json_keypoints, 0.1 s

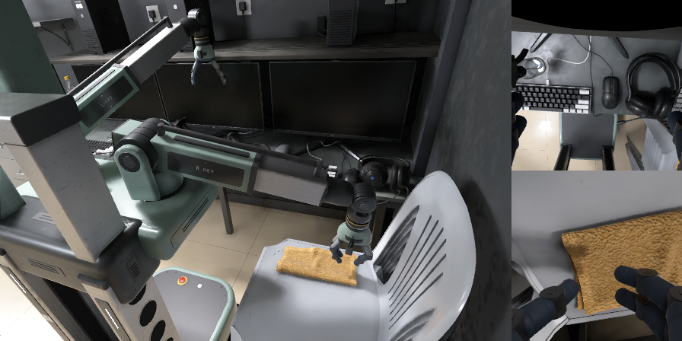R 153 -699 722, 4 7 -100, 8 99 7, 33, tips 0 -25 145, 12 24 147, -12 25 147. L 634 -44 1112, 0 0 -100, 0 -100 0, 126, tips 0 75 145, 12 -74 147, -12 -74 147. Camera -469 -697 1433, 77 34 -54, 34 -93 -9
{"right": {"points": [148.0, -707.2, 841.8, 151.0, -725.3, 720.4, 154.9, -673.0, 724.1], "thumb": [0.0, -25.2, 145.3], "index": [11.5, 24.3, 146.9], "middle": [-11.5, 24.6, 146.7]}, "left": {"points": [634.2, -44.3, 1231.7, 634.4, -117.3, 1111.7, 634.3, 28.8, 1111.8], "thumb": [0.0, 75.2, 145.4], "index": [11.5, -74.1, 146.5], "middle": [-11.5, -74.1, 146.5]}}

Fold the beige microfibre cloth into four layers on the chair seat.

{"right": {"points": [161.3, -721.9, 836.7, 161.6, -735.4, 714.6, 161.7, -683.2, 720.1], "thumb": [0.0, -25.1, 145.2], "index": [11.5, 25.0, 146.9], "middle": [-11.5, 24.9, 146.6]}, "left": {"points": [634.3, -44.0, 1231.7, 634.4, -117.1, 1111.8, 634.3, 29.0, 1111.7]}}
